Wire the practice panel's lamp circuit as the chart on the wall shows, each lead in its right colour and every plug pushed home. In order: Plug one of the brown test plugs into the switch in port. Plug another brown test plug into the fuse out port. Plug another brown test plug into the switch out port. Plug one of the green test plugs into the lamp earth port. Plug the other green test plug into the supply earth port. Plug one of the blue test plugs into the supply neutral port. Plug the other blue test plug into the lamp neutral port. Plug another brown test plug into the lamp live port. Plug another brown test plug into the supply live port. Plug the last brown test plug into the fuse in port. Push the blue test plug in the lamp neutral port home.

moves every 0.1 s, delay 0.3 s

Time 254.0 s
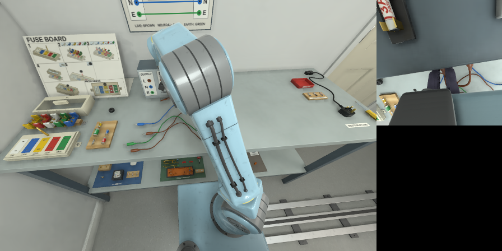C551 R472597395496591540600500509010e499533299

hold
hold
R500500499500500500510
R500500499500500500509
hold
hold
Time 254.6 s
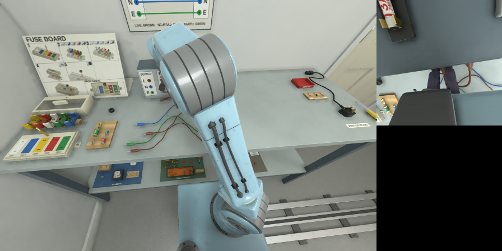C551 R472597395496591541600500510010e500533298

R499496499
R498490497
R495485491500496500500
R493483482500488500500
R491484473500480500500
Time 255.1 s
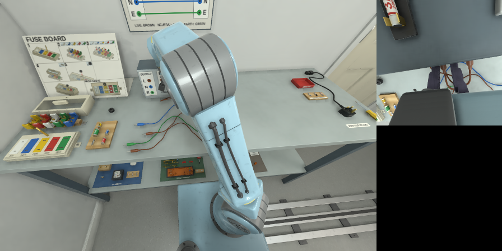C551 R472595394496591541600500510019e500532297

R490487467500475500500
R489492464500472500503
R488495462500470500500
R488500463500470500500
R489505463500470500500
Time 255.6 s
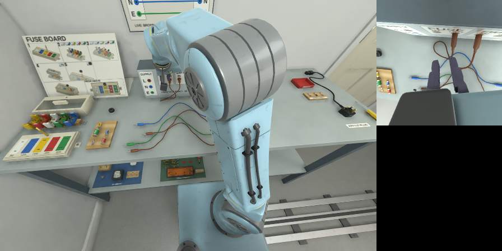C551 R467587379481591537588500547021e513525289

R490509463500471500500
R489514462499471500500
R489519462499471500503
R490524463500470501500
R490528461500470501500
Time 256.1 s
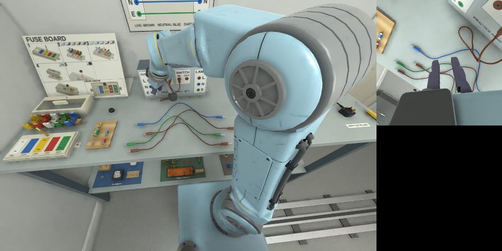C551 R460591358464591521549500587022e523522282

R491531463500471500500
R492533467500474500500
R493532472500478500500
R496526480500485500500
R498519490500492500500e490503503
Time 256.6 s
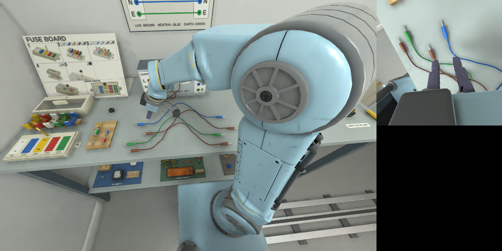C551 R455607337458591499497500600025e523522283

R500512496
R499505499
R500501500
hold
hold
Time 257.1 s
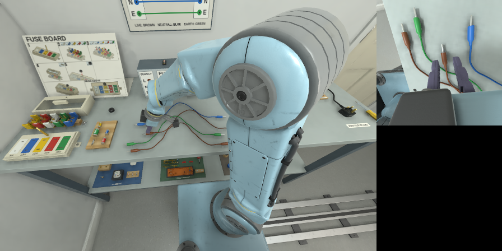C551 R454616332459591492482500598025e519523284

hold
R499505500
R498509500500501499500
R498512500500502498500
R499513499500502498500
R499512500
R500509500500500500492
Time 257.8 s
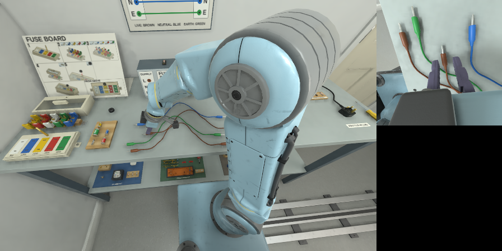C551 R453619332460591493483500599025e516524286

R500505502
R499501503
hold
hold
R500501500500500500483
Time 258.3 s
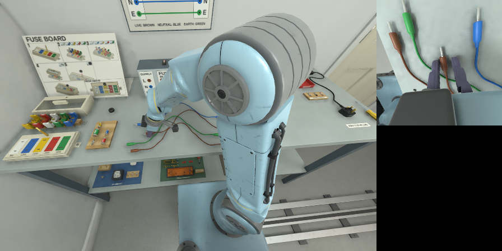C551 R453623332460592494484500599017e514525288

hold
hold
hold
hold
hold
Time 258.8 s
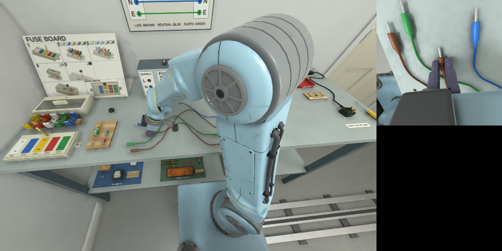C551 R453623332460592494484500599010e514525288

R500493500
R501484501500502500500
R507474507500509500500
R515469513500516500500
R522467519500524500500
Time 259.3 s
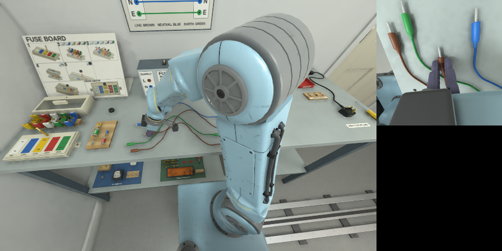C551 R453621332460592494484500599010e516524286

R525469523500528500500
R527471527500531501500
R528474528500531500500
R528477530500531500500
R527481532501530500500
